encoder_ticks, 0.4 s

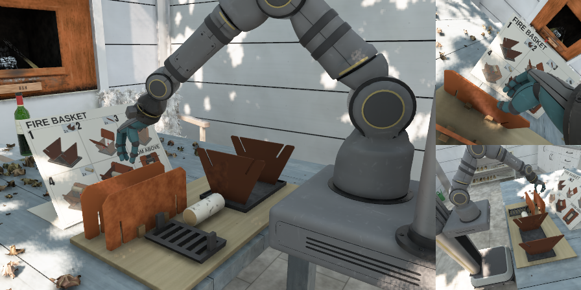R joints -19 35 -5 95 -13 14 35, 591 142 183, 0 13 -99, 100 -8 -1, 22, tips 12 22 104, 17 57 106, 3 57 105. Torso joints 573. Base. Camera -76 664 443, 57 -77 -27, -80 -60 0
1833,2446,1989,3124,1895,2211,2442,22,12,22,104,17,57,106,3,57,105,573,0,0,2048

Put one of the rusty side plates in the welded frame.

1816,2485,1973,3113,1896,2178,2458,22,12,22,104,17,57,106,4,57,105,573,0,0,2048
